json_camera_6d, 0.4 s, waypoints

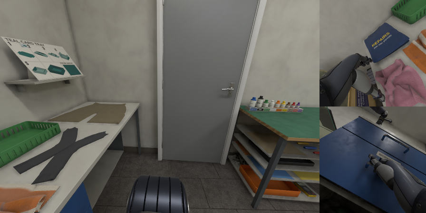R -355 730 329, -97 22 -10, -17 -91 -38, 0, tips 64 96 80, 23 80 104, 5 82 110, -14 77 105, -32 68 91. L -533 280 20, 0 94 34, 100 2 -7, 96, tips 15 12 123, 21 -106 124, 4 -106 125, -13 -107 122, -28 -104 102. Base. Head -86 20. Camera 834, 0 -94 -34
{"right": {"position": [-0.355, 0.730, 0.329], "rotation": [0.172, 0.355, -0.919, -0.170, -0.908, -0.382], "gripper": 0.000, "thumb": [0.064, 0.096, 0.080], "index": [0.023, 0.080, 0.104], "middle": [0.005, 0.082, 0.110], "ring": [-0.014, 0.077, 0.105], "little": [-0.032, 0.068, 0.091]}, "left": {"position": [-0.533, 0.280, 0.020], "rotation": [0.071, -0.342, 0.937, 0.997, 0.023, -0.067], "gripper": 0.096, "thumb": [0.015, 0.012, 0.123], "index": [0.021, -0.106, 0.124], "middle": [0.004, -0.106, 0.125], "ring": [-0.013, -0.107, 0.122], "little": [-0.028, -0.104, 0.102]}, "base": [0.000, 0.000, 0.000], "head": [-1.499, 0.350]}

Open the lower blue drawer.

{"right": {"position": [-0.347, 0.731, 0.329], "rotation": [0.168, 0.336, -0.927, -0.169, -0.916, -0.363], "gripper": 0.000, "thumb": [0.061, 0.097, 0.079], "index": [0.023, 0.065, 0.095], "middle": [0.005, 0.073, 0.105], "ring": [-0.013, 0.061, 0.094], "little": [-0.031, 0.064, 0.087]}, "left": {"position": [-0.535, 0.280, 0.021], "rotation": [0.071, -0.342, 0.937, 0.997, 0.022, -0.067], "gripper": 0.096, "thumb": [0.015, 0.012, 0.123], "index": [0.021, -0.106, 0.124], "middle": [0.004, -0.106, 0.125], "ring": [-0.013, -0.107, 0.122], "little": [-0.028, -0.104, 0.102]}, "base": [0.000, 0.000, -0.001], "head": [-1.498, 0.351]}
